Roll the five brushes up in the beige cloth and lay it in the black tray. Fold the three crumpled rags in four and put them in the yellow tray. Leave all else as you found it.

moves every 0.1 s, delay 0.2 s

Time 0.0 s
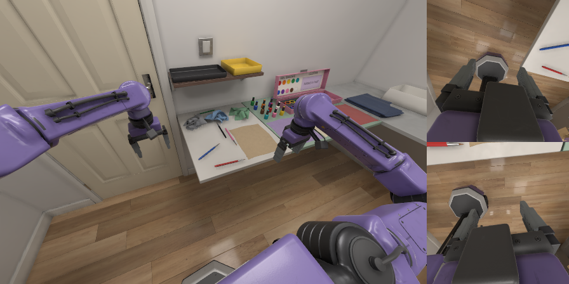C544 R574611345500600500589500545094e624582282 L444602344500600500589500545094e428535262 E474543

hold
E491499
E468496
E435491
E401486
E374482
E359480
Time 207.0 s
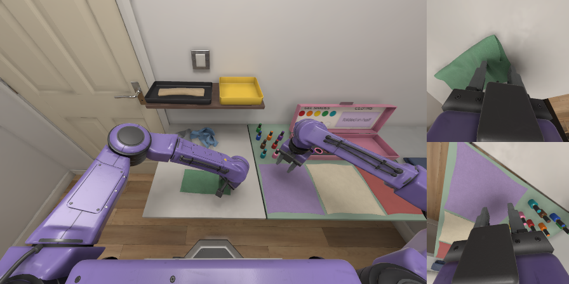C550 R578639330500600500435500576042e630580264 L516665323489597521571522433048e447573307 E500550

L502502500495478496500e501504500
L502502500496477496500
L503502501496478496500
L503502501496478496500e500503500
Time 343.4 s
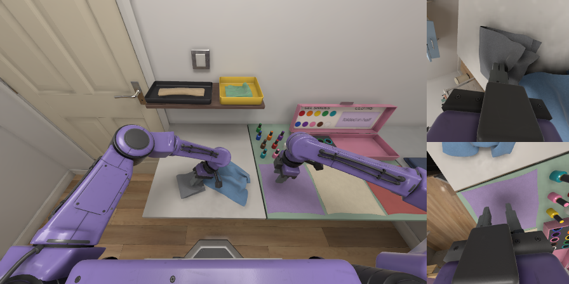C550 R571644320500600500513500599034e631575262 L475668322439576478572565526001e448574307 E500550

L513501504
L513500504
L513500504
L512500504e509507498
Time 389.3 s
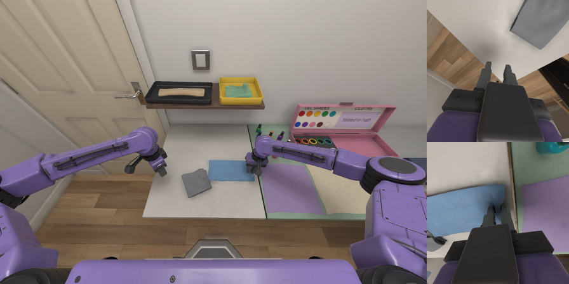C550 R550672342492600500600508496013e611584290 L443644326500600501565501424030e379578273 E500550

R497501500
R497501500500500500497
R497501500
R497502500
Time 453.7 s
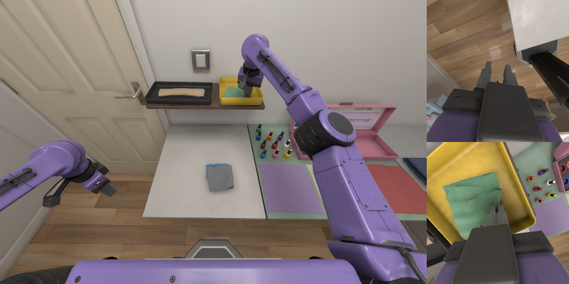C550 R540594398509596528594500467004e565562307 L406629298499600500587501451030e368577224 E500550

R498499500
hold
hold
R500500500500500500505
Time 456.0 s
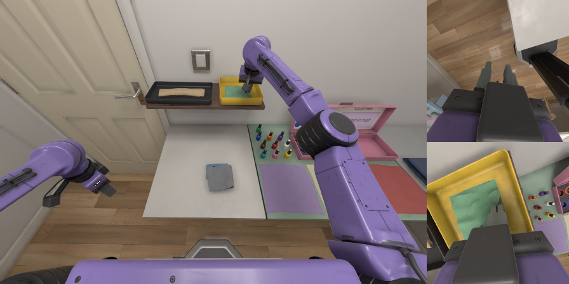C550 R542592407509590543598500480002e566562307 L406629298499600500587501451030e368577224 E500550

R501500503501498500500
R502501504503497500500
R503501505504495500510
R504501504504495500505
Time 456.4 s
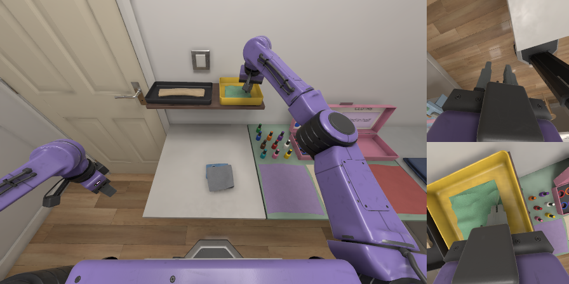C550 R542592407509590543598500481002e566562307 L406629298499600500587501451030e368577224 E500550

R505500503503496500497
hold
R503499501501499500504
hold
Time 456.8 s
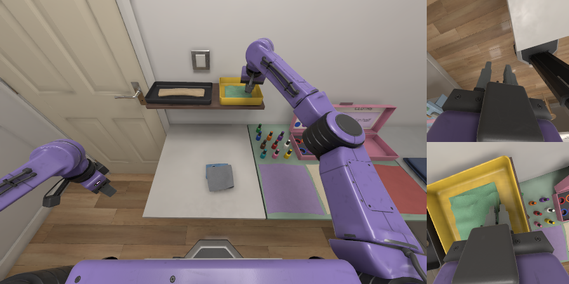C550 R543593408506588548599500486009e570563307 L406629298499600500587501451030e368577224 E500550

R502498500500500500504
R502495498
R502491497
R501488496499499500500e499499500
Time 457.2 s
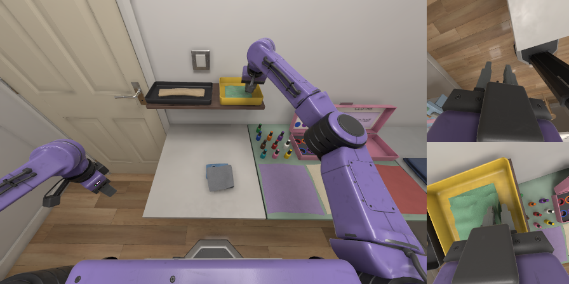C550 R544592408506588548599500487017e572563306 L406629298499600500587501451030e368577223 E500550

R501486494497498500500e495496500
R500485490495496500500
R498485487494495500503
R498487486494495501500
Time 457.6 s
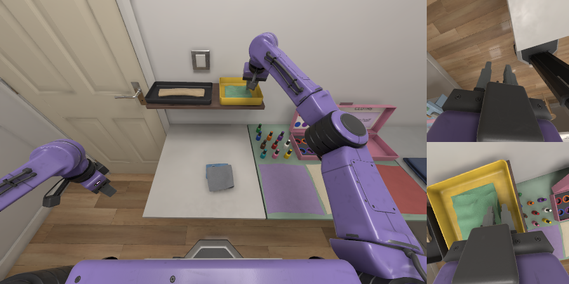C550 R544588407505588546599500488017e572563306 L406629298499600500587501451030e368577224 E500550

R498490488
R499494493497498500500
hold
hold
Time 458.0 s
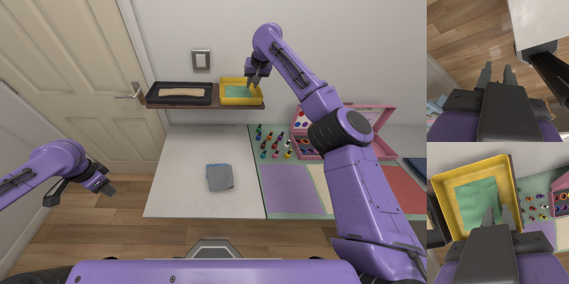C550 R544584403502591541600501493020e572560306 L406629298499600500587501451030e368577224 E500550

hold
hold
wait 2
R497501498499499500500
R494503496497499501506
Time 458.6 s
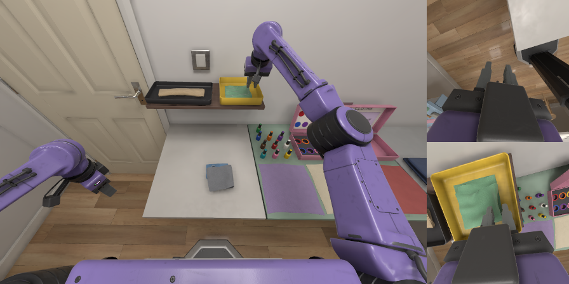C550 R544584402503591540600500494020e571559306 L406629298499600500587501451030e368577224 E500550

R489505493495497501500
R486507492492497500508
R485509492490496500500
R486511492489495500500
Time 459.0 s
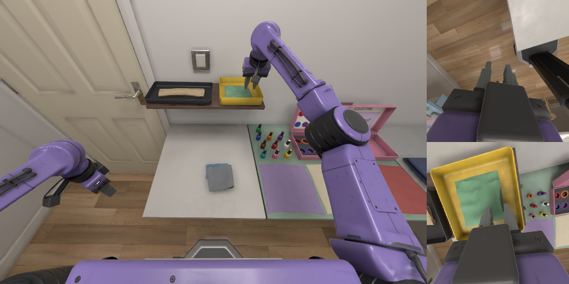C550 R541585401501593537600500496032e570559306 L406629298499600500587501451030e368577224 E500550

R489512494
R494513497
R498513499
R500512500
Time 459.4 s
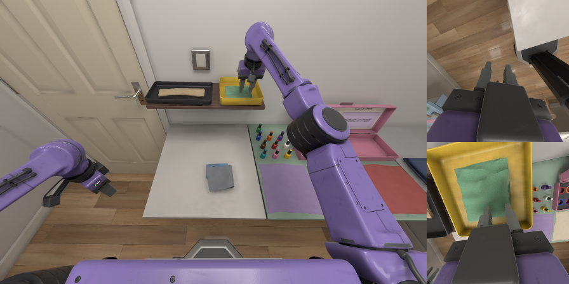C550 R537588398499596527600500501032e559558306 L406629298499600500587500451030e369577224 E500550

R500511500
R499510500
R499507500
R500504500
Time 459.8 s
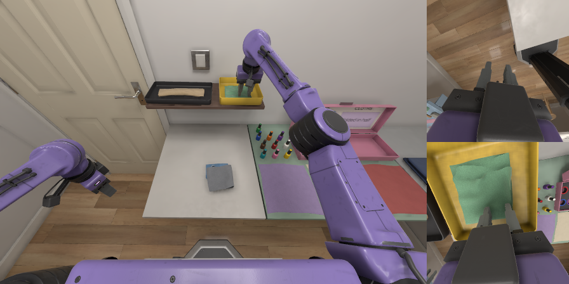C550 R536593398500596527600500501032e561561306 L406629298499600500587501451030e368577224 E500550

hold
hold
R500497500
R499492499
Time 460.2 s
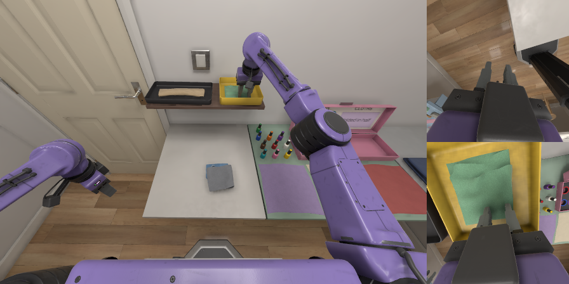C550 R536594398500596527600500501032e562562307 L406629298499600500587501451030e368577224 E500550

R498484497
R497477494
R496470488
R495469482e513492499
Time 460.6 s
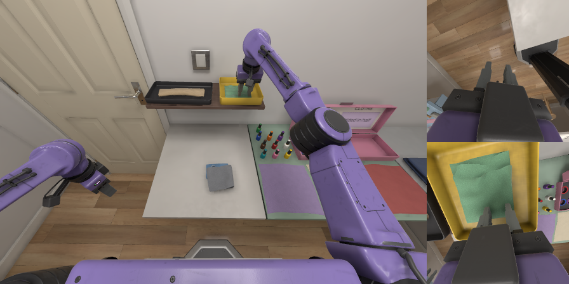C550 R536591398500596527600500501032e561560306 L406629298499600500587501451030e368577223 E500550

R497477485
hold
R500497498
hold
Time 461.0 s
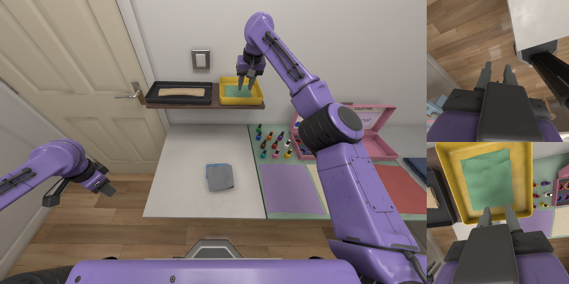C550 R534581393500596527600500501032e565557306 L406629298499600500587500451030e368577224 E500550

hold
R499497492499499500500
R500495483498499500504
R499493470497499500500
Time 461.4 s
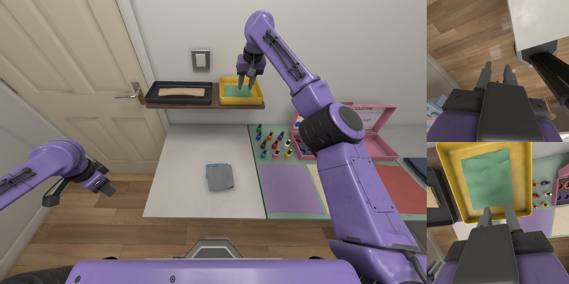C550 R534581393500596526600500501032e565557306 L406629298499600500587500451030e368577223 E500550

R499494460496499500500e538503497
R497496453495499500503e539503494
R496500449494499499507e536502492
R494511446493499499500e534502491
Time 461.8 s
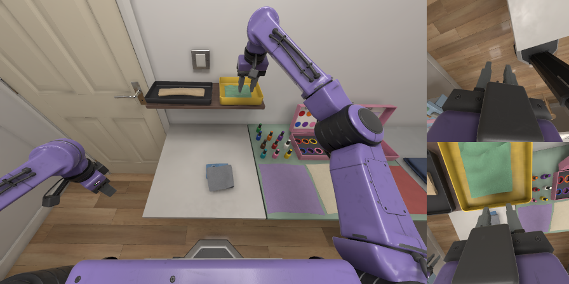C550 R534579383499597524600500502039e574557305 L406629298499600500587501451030e368577223 E500550

R492521445492498499505e533506490
R491533447491498500500e530510491
R491540451491498500504e526514492
R490547457491499502500e522521494
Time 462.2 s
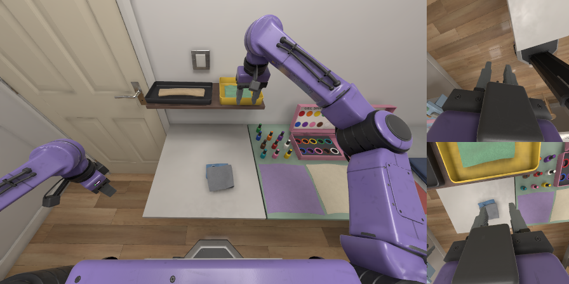C550 R531583365500598517600499504048e587559302 L406629298499600500587500451030e368577224 E500550

R489551462492499504503e519525495
R489555468493498505500e516530496
R490557472495498505504e514535496
R490558476495498505500e513537494
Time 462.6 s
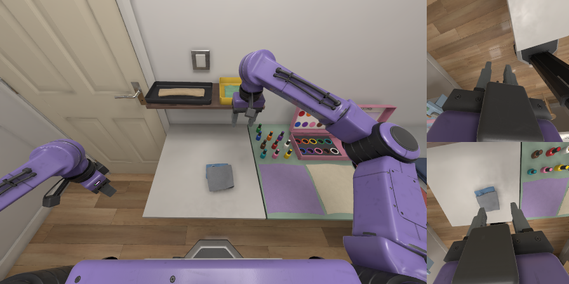C550 R528599350497600509600502505055e595565300 L406629298499600500587500451030e368577224 E500550

R490559478495498505504e510537494
R491559481495498505500e507536494
R491559482496498505500e505537493
R492556485497499504500e505534492
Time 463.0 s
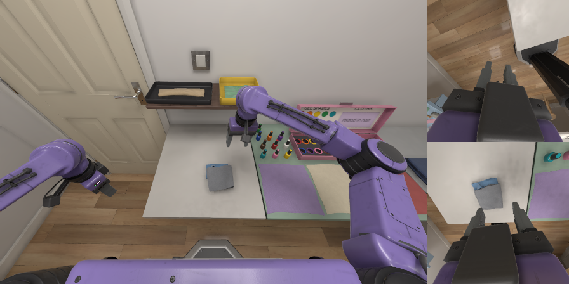C550 R524619342492600503599508508063e600578298 L406629298499600500587501451030e368577224 E500550

R493551488497499503503e502530493
R495546490e500525494
R495542492e499523494
R496540493e499521494
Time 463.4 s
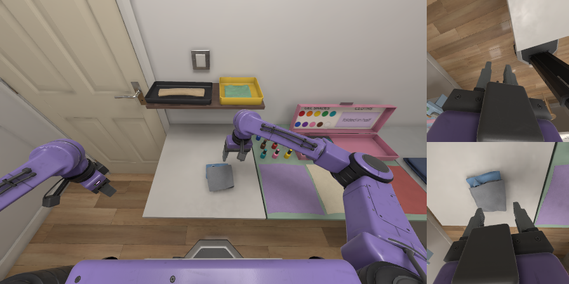C550 R522640337487599498599513509066e601591295 L406629298499600500587501451030e368577224 E500550

R496540493e499520494
R497540494e498520494
R497539495501500501503e498519494
R498533497e497516495
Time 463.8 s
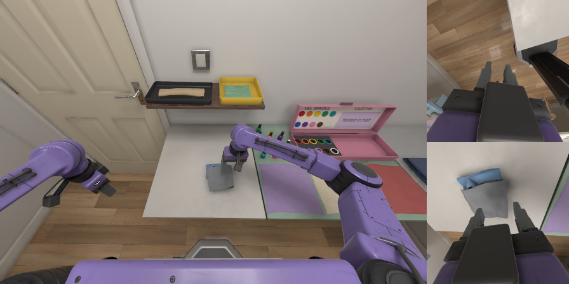C550 R520652334487599498599513509066e600597294 L406629298499600500587501451030e368577224 E500550

R498526498e498512496
R499515499500500500500e498507498
hold
hold
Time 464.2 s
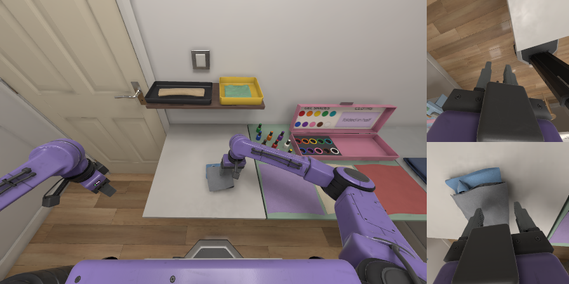C550 R520664333487599498599514509069e599603292 L406629298499600500587501451030e368577224 E500550

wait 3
R500502500
R501505501500500500503
R501509501
R501511501
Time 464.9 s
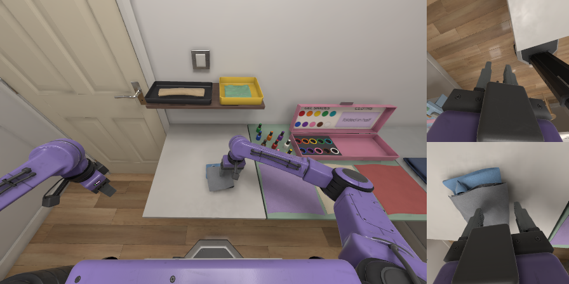C550 R520664333487599498599513509070e599603292 L406629298499600500587501451030e368577224 E500550

R501512501501500499500
R502512501
R501509501
R501507500
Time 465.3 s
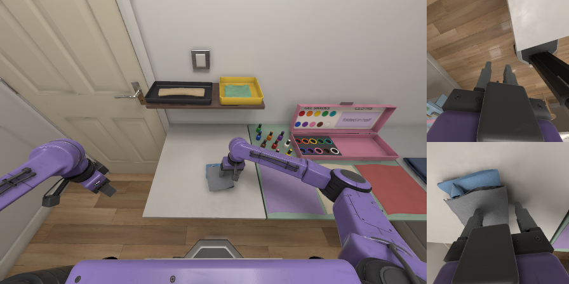C550 R520668334487599499599513509072e599604292 L406629298499600500587501451030e368577224 E500550

R500504500
R500503500
hold
R500501500500501500500
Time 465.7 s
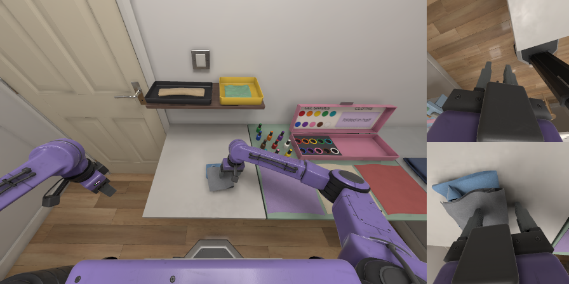C550 R520670334488599499599512509072e598605292 L406629298499600500587501451030e368577224 E500550

hold
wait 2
R499501500500500501496
R498502500500500502491
R497502500e500505497
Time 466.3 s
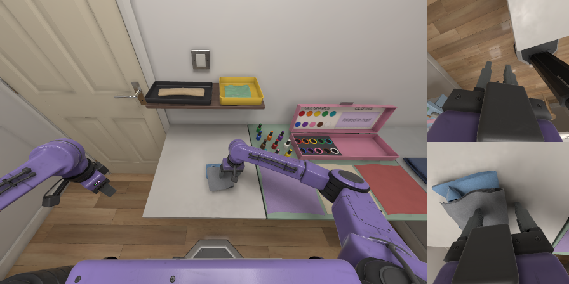C550 R520670334488599499599512508072e598605292 L406629298499600500587501451030e368577224 E500550

R496501500500500503495
R495502500
R495502500500500503494
R495502500
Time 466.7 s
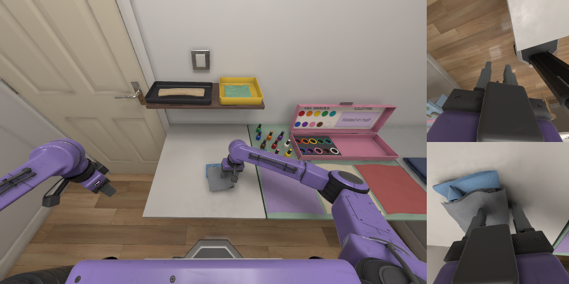C550 R519671334486599499599514508059e598606292 L406629298499600500587501451030e368577224 E500550

R495501500500500503495
R494502500500499504500
R495502500500499504493
R495502500500500504500
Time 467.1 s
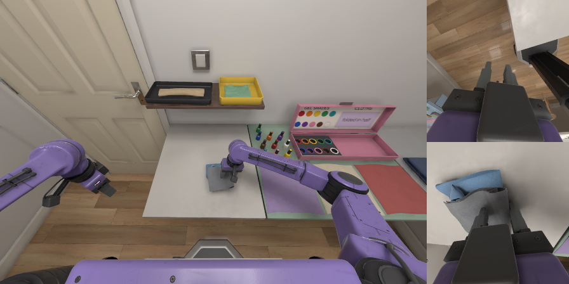C550 R518671334484599499598516508050e598606291 L406629298499600500587501451030e368577224 E500550

R496502500500500504495
R495502500500500504500
R495502501500500504494
R494502501500500505500
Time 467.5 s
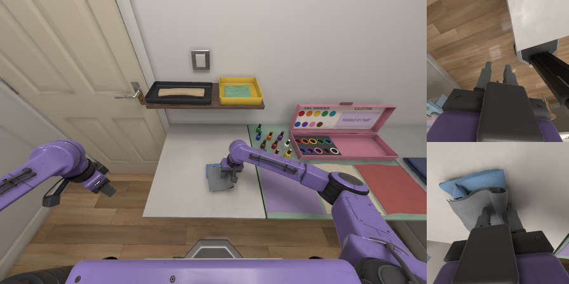C550 R517671334481598498598519509039e598607291 L406629298499600500587501451030e368577224 E500550

R495502501500500505494
R495502501500500506500
R496502500499500506495
R494502500500500506500
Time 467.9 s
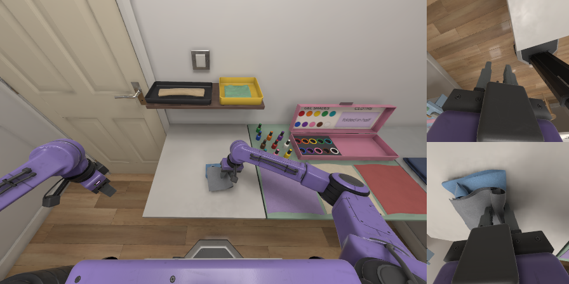C550 R516671334477597498597523509029e599607290 L406629298499600500587501451030e368577224 E500550

R495503500500500504494
R494503500
R495503500500500501494
R494504500
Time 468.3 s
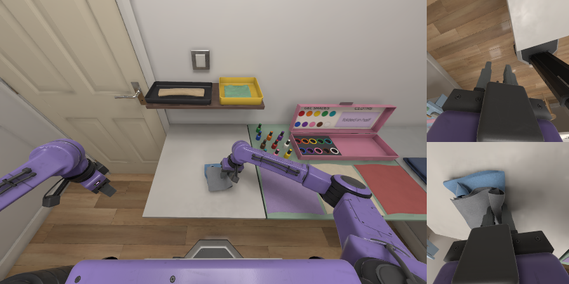C550 R515671334471596498595529509020e600608289 L406629298499600500587501451030e368577224 E500550

R495504500500500501493e496505499
R495504500e496506499
R496504500500500500493
R496505500
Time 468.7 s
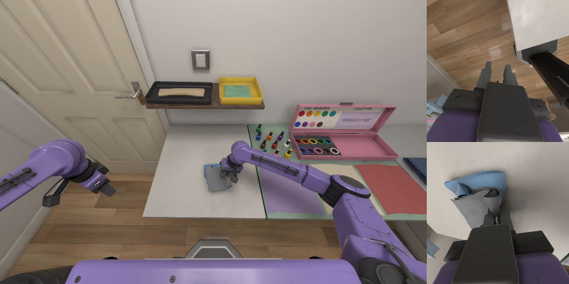C550 R513671334470595498595530509015e599609289 L406629298499600500587501451030e368577224 E500550

R496505500500500499493
R497505500499500499493
R498506499499500499494
hold
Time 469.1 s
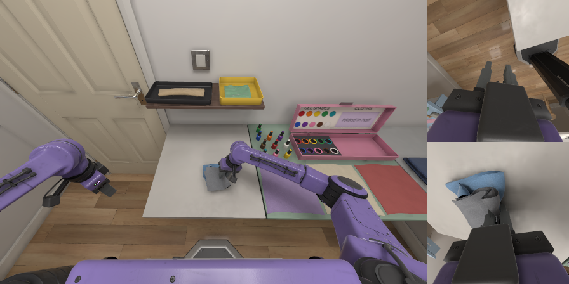C550 R512670334470595498595530509013e598609290 L406629298499600500587501451030e368577224 E500550

hold
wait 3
R499504500500500500500
R499503500
R499500500499500501500
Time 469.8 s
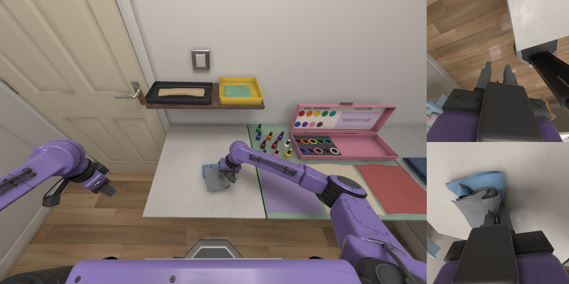C550 R511671334470595498595530509013e598609290 L406629298499600500587501451030e368577224 E500550

R500498500499500502500
R500495500499500502500
R500493500499501502495
R499490500500500501495
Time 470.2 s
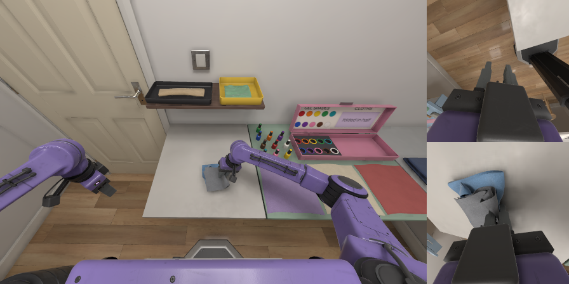C550 R511669333468595497594532509010e599609289 L406629298499600500587501451030e368577224 E500550

R498488500500500500500
R497486500e498497503
R496486500
R497489500
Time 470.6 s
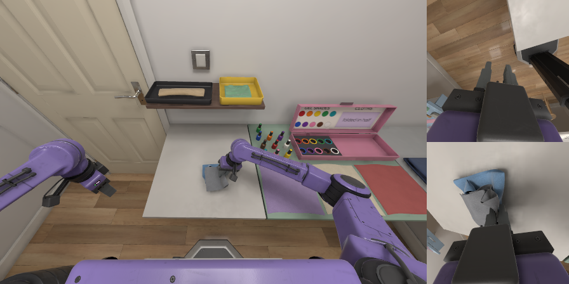C550 R510665333467594497594534508008e599607290 L406629298499600500587501451030e368577224 E500550

R497492500
R499495500
hold
R500499500
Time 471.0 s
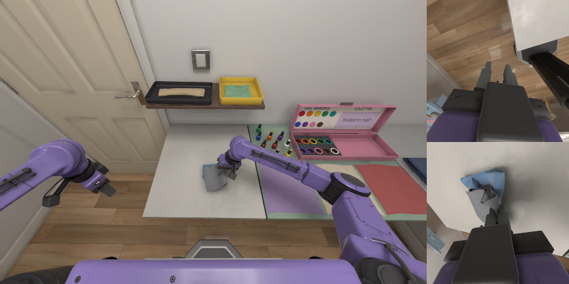C550 R509662333467594497594533508008e599607290 L406629298499600500587501451030e368577224 E500550

hold
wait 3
R497497500500500499500
R494493500500500497500
R490486500501499494500
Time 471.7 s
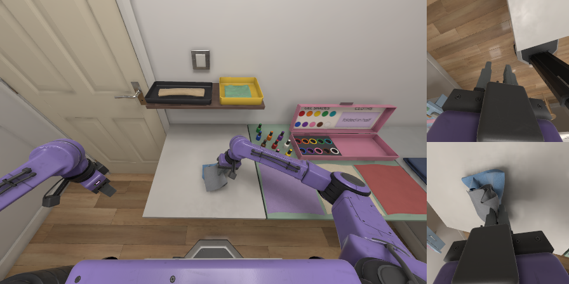C550 R509662333467594497594533508008e599606291 L406629298499600500587501451030e368577224 E500550

R488482500501499492500
R488477500501498490500e481485517
R490475500501498490500e480484517
R494472501502494490500e482481516
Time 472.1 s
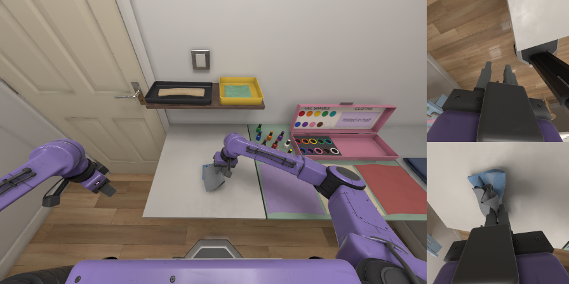C550 R506656333475597497596525510008e594602296 L406629298499600500587501451030e368577224 E500550

R498470501502489490500e484478515
R500467501502484489500e484475514
R501464502503481489500e484474513
R501464503503480489500e484473512
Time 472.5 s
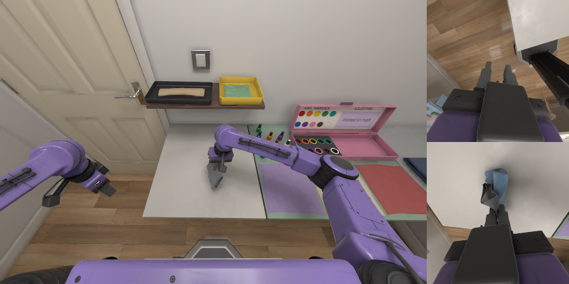C550 R504648333485599498597515518008e589597300 L406629298499600500587501451030e368577224 E500550

R501465504503479490500e486475510
R502467504505479492500
R503469505506478495500
R504471505507478497500
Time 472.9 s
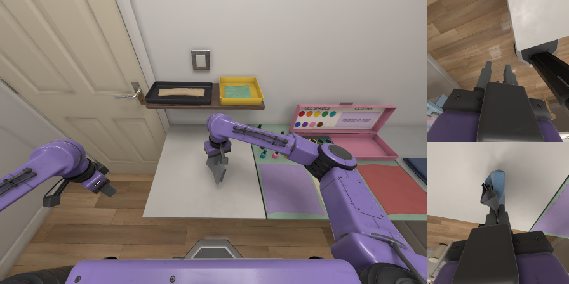C550 R504636334498600500591502541008e584589304 L406629298499600500587501451030e368577224 E500550

R506472505507478497500e504490500
R508473506508478497500e506492499
R509474506508478497500e508495498
R510476506507478498500e510497497
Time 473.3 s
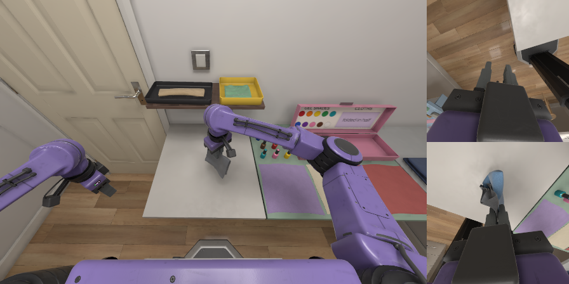C550 R506625336501600508577494563008e583583305 L406629298499600500587501451030e368577224 E500550

R511478506507479498500e509499497
R510482506506482498500
R508487504505486498500
R505492502503491499500
